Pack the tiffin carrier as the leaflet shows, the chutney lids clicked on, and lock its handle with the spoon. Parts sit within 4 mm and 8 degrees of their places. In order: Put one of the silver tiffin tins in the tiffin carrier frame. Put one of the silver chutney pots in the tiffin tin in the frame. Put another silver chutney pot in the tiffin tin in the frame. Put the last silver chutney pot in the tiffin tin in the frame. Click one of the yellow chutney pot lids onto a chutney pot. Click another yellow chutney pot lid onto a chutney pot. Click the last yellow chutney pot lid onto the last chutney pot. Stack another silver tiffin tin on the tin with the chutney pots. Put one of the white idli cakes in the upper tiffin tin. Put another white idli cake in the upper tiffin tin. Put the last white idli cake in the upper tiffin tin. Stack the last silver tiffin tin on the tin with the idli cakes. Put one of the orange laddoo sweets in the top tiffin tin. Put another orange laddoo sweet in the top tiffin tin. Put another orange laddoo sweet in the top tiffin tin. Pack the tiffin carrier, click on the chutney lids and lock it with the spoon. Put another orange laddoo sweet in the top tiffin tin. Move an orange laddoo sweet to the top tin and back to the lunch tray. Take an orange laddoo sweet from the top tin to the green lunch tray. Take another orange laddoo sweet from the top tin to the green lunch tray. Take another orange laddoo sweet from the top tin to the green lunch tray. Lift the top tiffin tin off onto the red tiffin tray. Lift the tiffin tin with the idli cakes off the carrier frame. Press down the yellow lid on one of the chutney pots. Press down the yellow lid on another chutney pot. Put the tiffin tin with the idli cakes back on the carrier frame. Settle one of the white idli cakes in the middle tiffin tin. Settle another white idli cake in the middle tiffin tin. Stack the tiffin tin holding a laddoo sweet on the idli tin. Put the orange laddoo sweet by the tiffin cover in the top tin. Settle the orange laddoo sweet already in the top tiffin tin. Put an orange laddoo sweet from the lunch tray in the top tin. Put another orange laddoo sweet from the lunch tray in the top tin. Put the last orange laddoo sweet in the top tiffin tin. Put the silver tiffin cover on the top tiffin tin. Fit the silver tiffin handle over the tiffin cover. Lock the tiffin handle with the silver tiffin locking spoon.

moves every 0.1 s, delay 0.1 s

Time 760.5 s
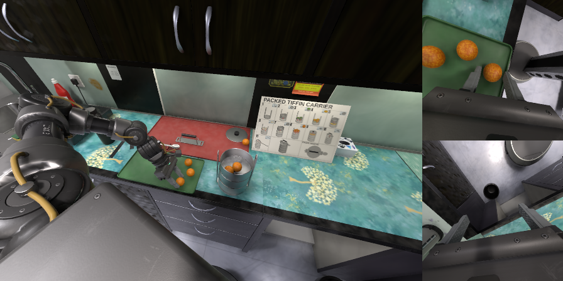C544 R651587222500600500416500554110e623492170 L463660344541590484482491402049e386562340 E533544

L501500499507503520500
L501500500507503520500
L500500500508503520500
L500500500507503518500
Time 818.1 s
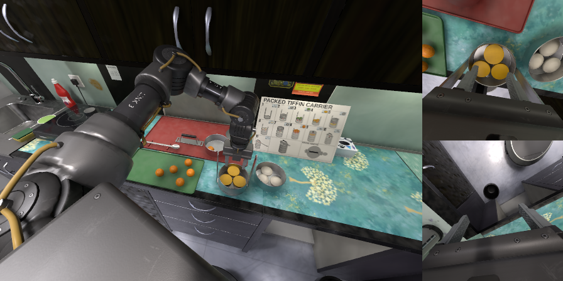C544 R651587222500600500416500554110e623492170 L526636349500600498597500475062e472540358 E533544

L512467461496525502500
L522483460497529502500
L533497463497532502500
L541510469498535501500
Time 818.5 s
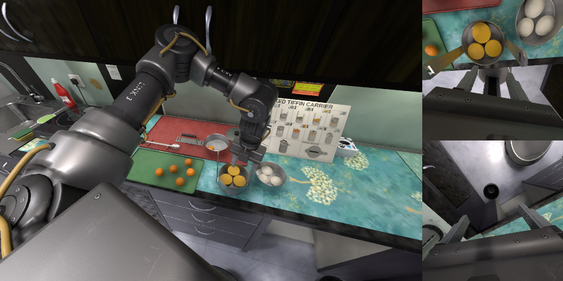C544 R651586222500600500416500554110e623492171 L532624335496600495583500444062e479529354 E533544

L547518476499537500500
L547523486501537499500
L545526495501537498500e545512473
L541527505501537497500
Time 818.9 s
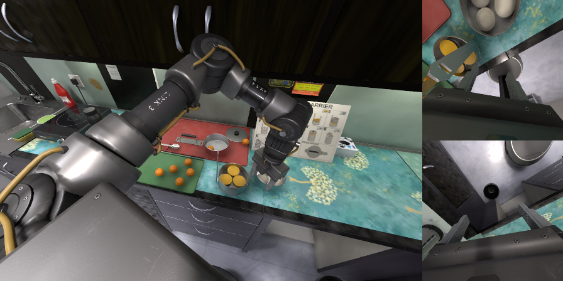C544 R651587222500600500416500554110e623492170 L549631326494600497547500412062e498532345 E533544

L537528514501537496500
L531527518501533495500
L525524519501528495500e513521493
L517518516500520496500e506518498
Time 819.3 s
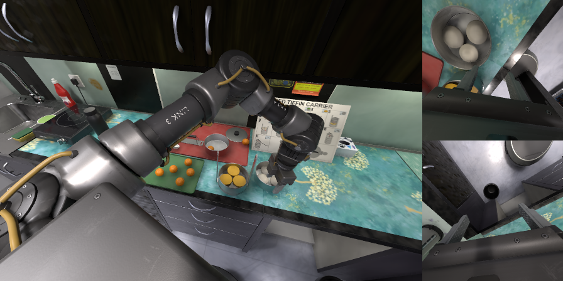C544 R651587222500600500416500554110e623492170 L563642331497600500502500400062e511538336 E533544

L510512511500513498500e503515500
L504506506500507499500e501506500
Le500501500
hold
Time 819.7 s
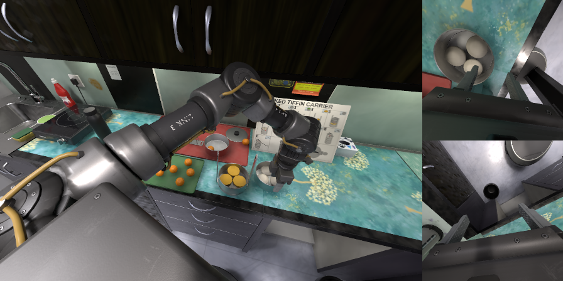C544 R651587222500600500416500554110e623492170 L566646334499600500485500401062e513543335 E533544

hold
hold
L500500500500499499464
hold
L500500500500500500500
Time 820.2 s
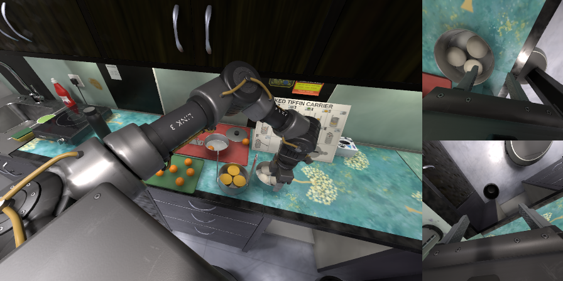C544 R651586222500600500416500554110e623492170 L566646334500600500485500401062e513543336 E533544

hold
hold
hold
hold
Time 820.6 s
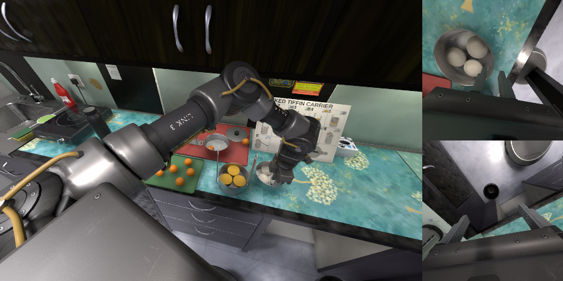C544 R651586222500600500416500554110e623492170 L566646335500600500485500401026e513543336 E533544

L500503500
L500507500
L500514500e501514501
L500519500e500522503
L499523500
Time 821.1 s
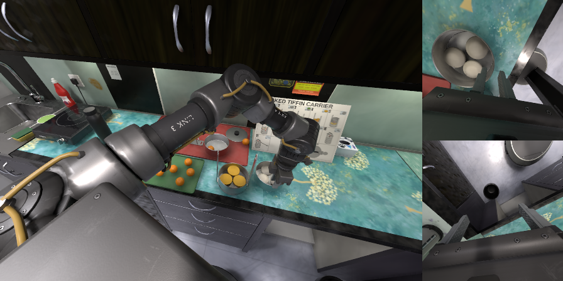C544 R651586222500600500416500554110e623492170 L567648335500600500485500401026e514545336 E533544

L499523500
L499518499
L500511499
hold
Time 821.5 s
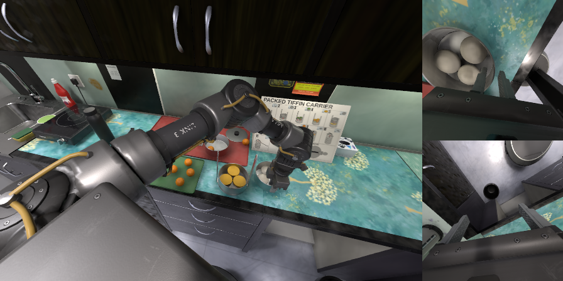C544 R651587222500600500416500554110e623492170 L566657334500600500485500401026e514554335 E533544

hold
L500500501
hold
hold
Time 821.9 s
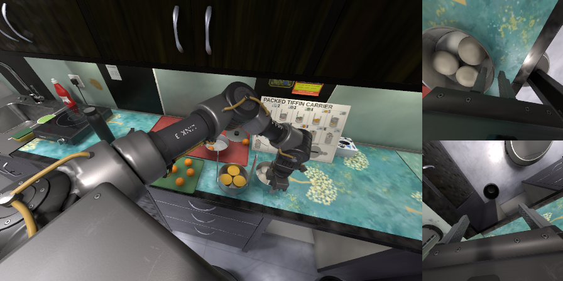C544 R651587222500600500416500554110e623492170 L566658334500600500485500401026e514555335 E533544

L500500500500500500474
hold
hold
hold
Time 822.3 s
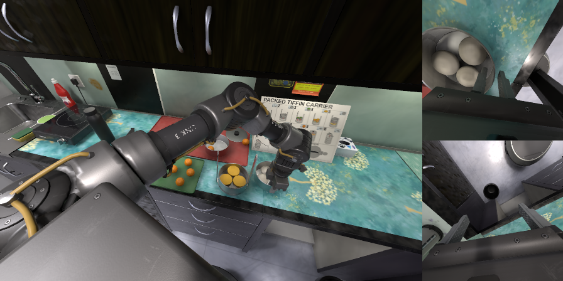C544 R651587222500600500416500554110e623492170 L567658335500600500485500401017e514555335 E533544

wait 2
L500499500
L500497500
L500493500
L500487500
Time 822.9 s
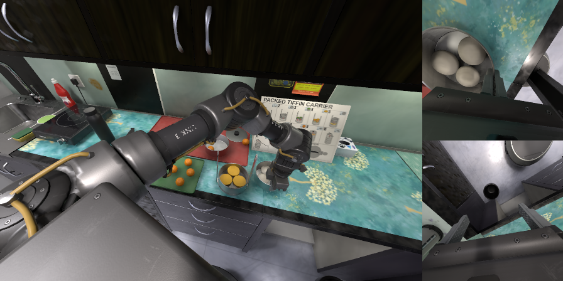C544 R651587222500600500416500554110e623492170 L567658334500600500485500401003e514554335 E533544

L500481500
L499474500
L499467499
L501460499
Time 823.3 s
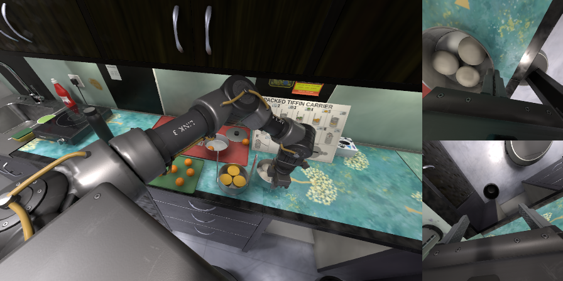C544 R651587222500600500416500554110e623492170 L566652334500600500485500401003e513550336 E533544

L501455499
L500453499
L499452500
L499453500501501500500
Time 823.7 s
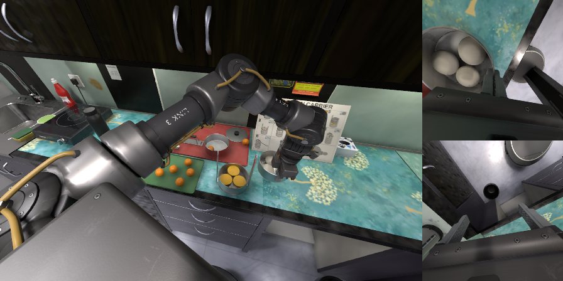C544 R651587222500600500416500554110e623492170 L567636334500600500485500401003e511538337 E533544

L498453500
L497453499
L493453500500501500500
L488454500500502500500
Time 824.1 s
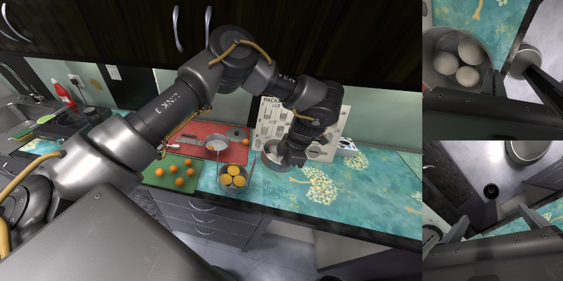C544 R651587222500600500416500554110e623492170 L566618334500600500484500401003e508526335 E533544

L480461500
L470468500
L461479500
L456488500
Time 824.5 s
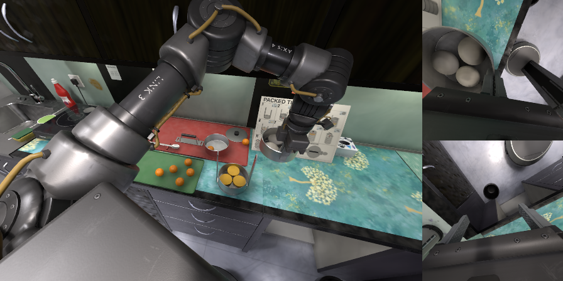C544 R651587222500600500416500554110e623492170 L559602334500600500483500401003e499515337 E533544

L454496498
L453501497e461494517
L454503495500499500500e462495515
L455504494500498500500e463497513
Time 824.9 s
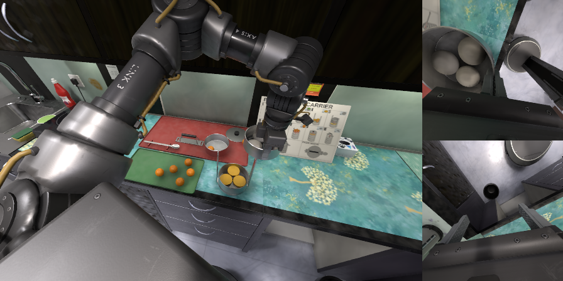C544 R651587222500600500416500554110e623492170 L542600333500600500483500402003e484511344 E533544

L460503494
L467503495
L476501497
L486501498501499501500
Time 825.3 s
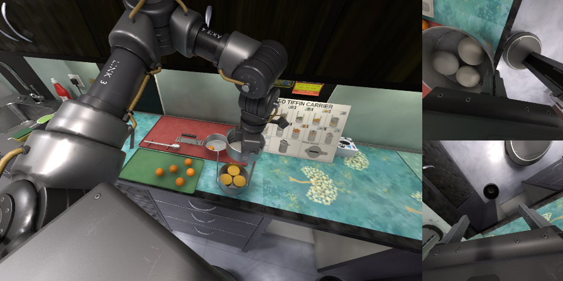C544 R651586222500600500416500554110e623492170 L527601331501600500485500401003e471511349 E533544

L494500499
hold
hold
hold
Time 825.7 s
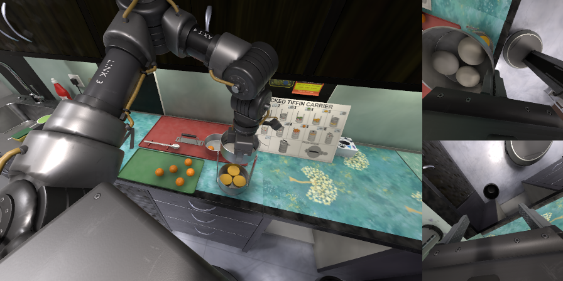C544 R651587222500600500416500554110e623492170 L523602331500600500485500401003e468511349 E533544

L499499500
hold
L500501500
L500503500
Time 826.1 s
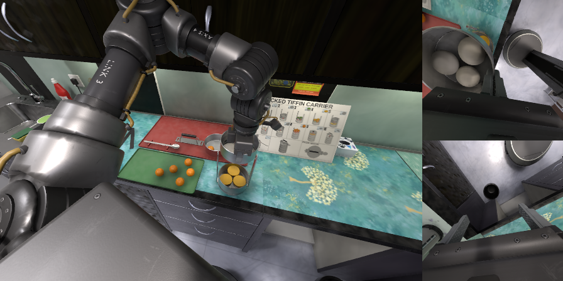C544 R651587222500600500416500554110e623492170 L523602331500600500485500401003e468511349 E533544

L500507500
L499511499
L499519499
L499526500
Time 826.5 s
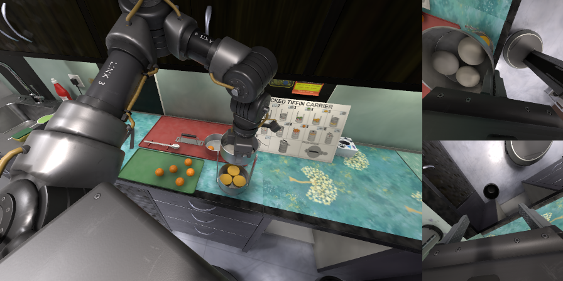C544 R651587222500600500416500554110e623492170 L523604331500600500485500401003e469512350 E533544

L500530500
L500532500
L500533500
L500533500e509524506
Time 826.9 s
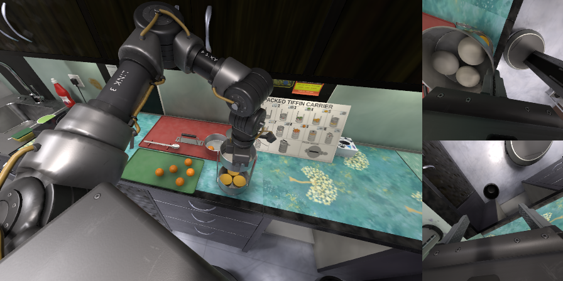C544 R651587222500600500416500554110e623492170 L523616330499600500485500401003e472520353 E533544

L499533500e508522505
L499533500e509523504
L499533500e508523504
L500532500
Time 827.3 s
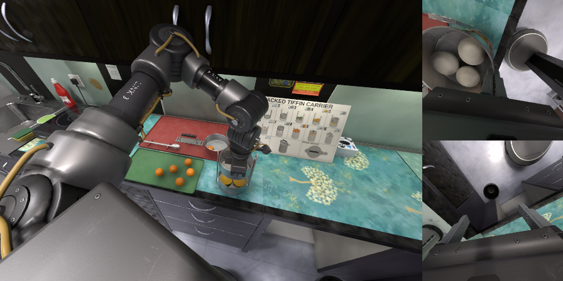C544 R651587222500600500416500554110e623492170 L523629331499600500485500401003e475530355 E533544

L500528500
L500522500
L500515500
L499511500
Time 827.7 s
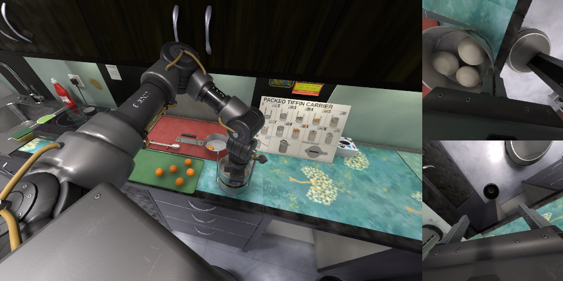C544 R651587222500600500416500554110e623492170 L523640330500600500485500401003e478539356 E533544

L500507500
L500504500
L500501500
hold
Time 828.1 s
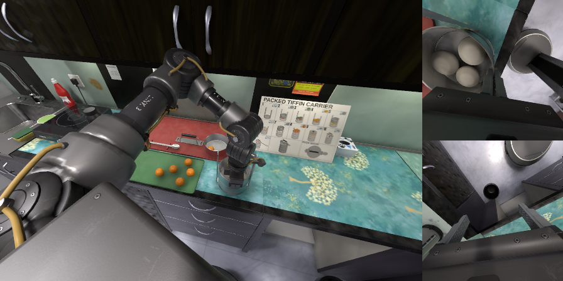C544 R651587222500600500416500554110e623492170 L523644331500600500485500401003e479542357 E533544

hold
L500501500500500500523
hold
hold
hold
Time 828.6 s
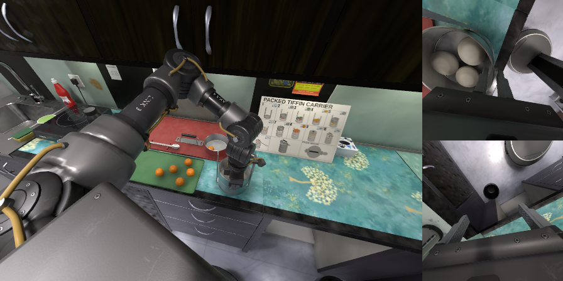C544 R651587222500600500416500554110e623492170 L523644331500600500485500401025e479542357 E533544

hold
hold
L499497500
L499494500
L500485500
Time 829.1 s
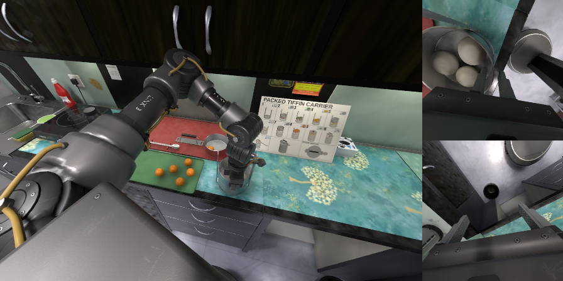C544 R651587222500600500416500554110e623492170 L523644331500600500485500401026e479542357 E533544

L500474499
L499471503500497501500
L497478509500491504500
L495489517500484508500
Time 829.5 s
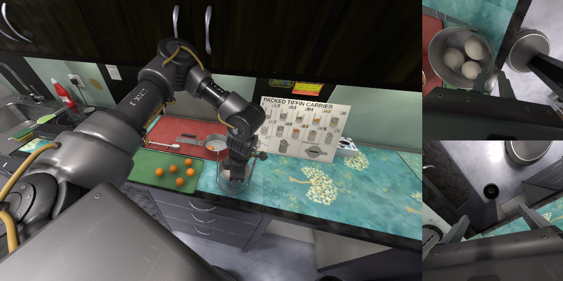C544 R651587222500600500416500554110e623492171 L522635331499600500488500401026e477536356 E533544

L492497525500477511500e506495497
L491501529499474512500
L491502527499475511500
L493502520499481508500
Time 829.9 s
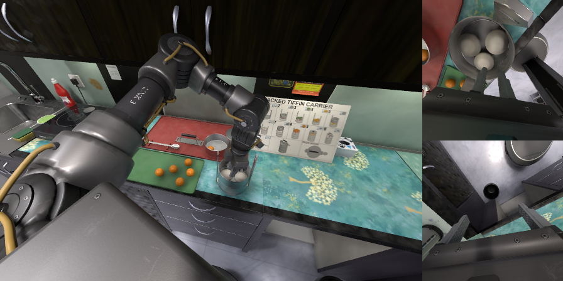C544 R651587222500600500416500554110e623492170 L519633341486599497517500401026e478533355 E533544

L495502512499488505500
hold
hold
hold
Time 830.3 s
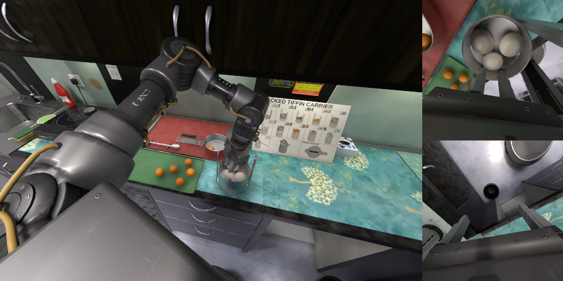C544 R651587222500600500416500554110e623492170 L518634345480598493532500405026e479535356 E533544

L500500501500500500537
hold
hold
L499500500
hold
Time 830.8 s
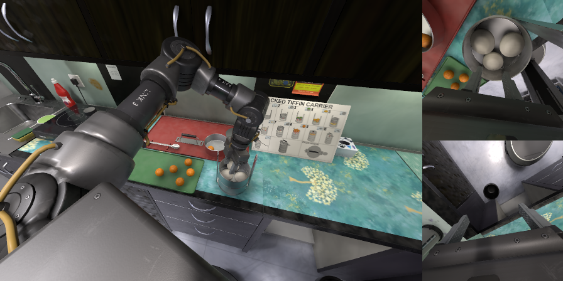C544 R651587222500600500416500554110e623492170 L518634345480598493532500405051e479535355 E533544

hold
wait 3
L500503500
L500506500
L499512500
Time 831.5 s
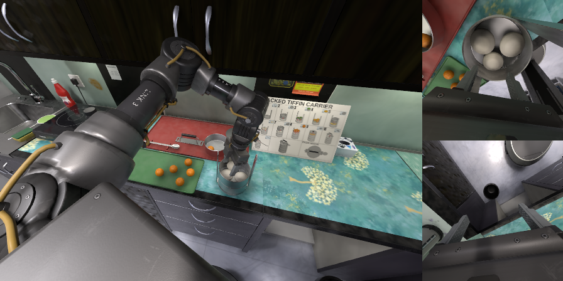C544 R651587222500600500416500554110e623492170 L518635345480598493532500405063e479535356 E533544

L499516501
L500520500
L500521500
L500520500
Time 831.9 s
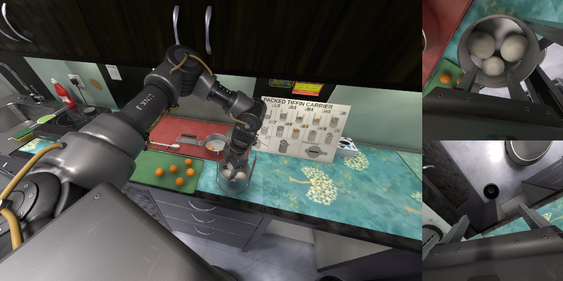C544 R651587222500600500416500554110e623492170 L518641345480598493532500405063e480540356 E533544

L500519500
L500514500
L500510500
hold
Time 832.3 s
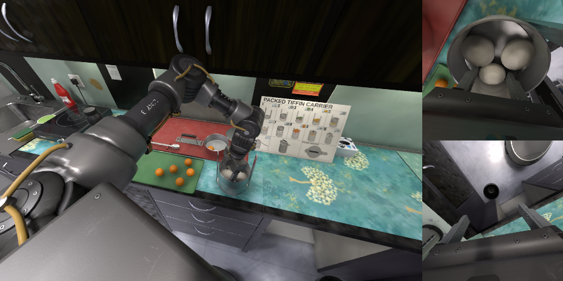C544 R651587222500600500416500554110e623492170 L518648345480598493532500405063e481545356 E533544

hold
hold
L499500499500500500485
hold
hold
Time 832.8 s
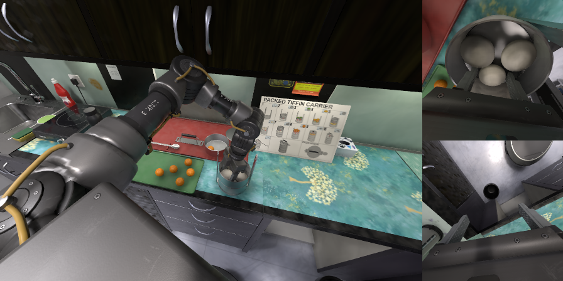C544 R651587222500600500416500554110e623492170 L518648345480598493532500405059e481546356 E533544

hold
hold
L500498500
L500497500
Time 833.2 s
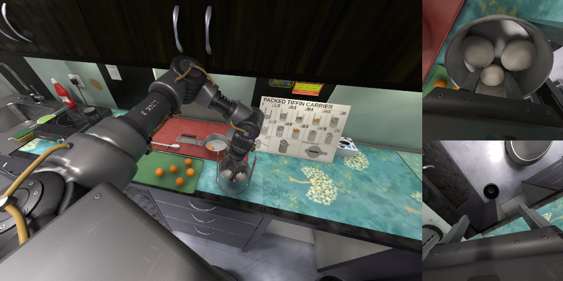C544 R651587222500600500416500554110e623492170 L518648345480598493532500405049e481546356 E533544

L500497498
L499499496
L499501497
L499503499
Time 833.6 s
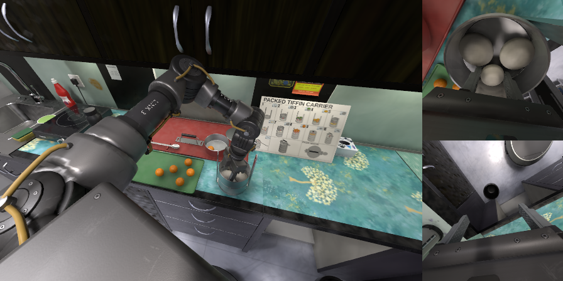C544 R651587222500600500416500554110e623492170 L518648344480598493532500405048e481545356 E533544

hold
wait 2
L500500499500500500512
hold
hold
